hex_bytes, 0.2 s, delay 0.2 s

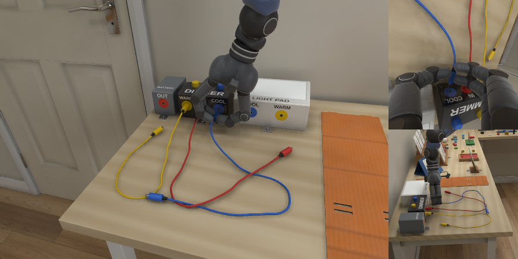R 22 395 640, -37 93 6, -90 -38 21, 4, tips 0 -15 158, 15 11 160, -15 12 161. Camera 1191, -4 55 84, 100 7 0

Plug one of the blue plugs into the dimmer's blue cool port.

7E78007FB7FC7FD7D1FFF8008008008007F3802800800800
